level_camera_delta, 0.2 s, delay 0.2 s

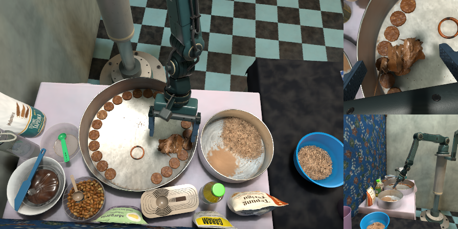R 15 671 210, -7 86 -50, -99 0 14, 110. Camera 1262, 2 93 38, 100 -2 0

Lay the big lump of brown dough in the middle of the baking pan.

R499548501500500500499
